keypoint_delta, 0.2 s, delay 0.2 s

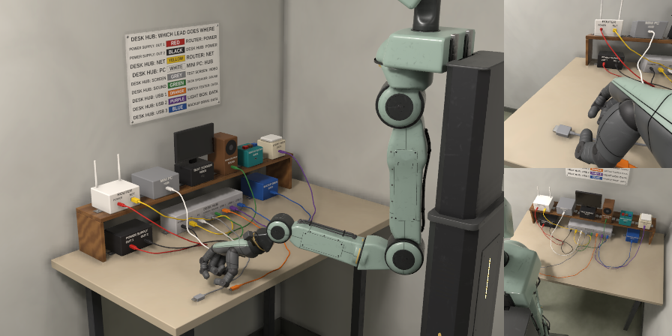R -120 948 1800, -45 83 -33, -67 -7 74, 13, tips 22 34 128, 23 79 131, 8 52 89, -14 48 79. Base. Camera 1760, 0 32 95, 100 0 0

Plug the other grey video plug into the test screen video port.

R491505490503501496497500503t500501500m499500500r500500499 B500500500
